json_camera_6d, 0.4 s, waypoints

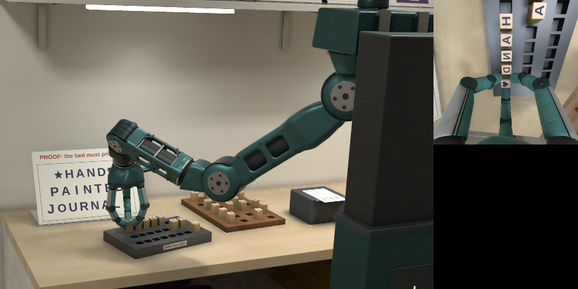R -223 190 1821, 2 97 23, 15 23 -96, 17, tips 0 -17 152, 15 8 152, -14 8 152. Base. Camera 649, 5 -97 -22
{"arm": {"position": [-0.223, 0.190, 1.821], "rotation": [0.989, -0.059, 0.138, 0.148, 0.229, -0.962], "gripper": 0.017, "thumb": [0.000, -0.017, 0.152], "index": [0.015, 0.008, 0.152], "middle": [-0.014, 0.008, 0.152]}, "base": [0.000, 0.000, 0.000]}

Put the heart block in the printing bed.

{"arm": {"position": [-0.220, 0.195, 1.822], "rotation": [0.989, -0.001, 0.150, 0.146, 0.242, -0.959], "gripper": 0.019, "thumb": [0.000, -0.019, 0.152], "index": [0.016, 0.009, 0.152], "middle": [-0.015, 0.009, 0.152]}, "base": [0.000, 0.000, 0.000]}
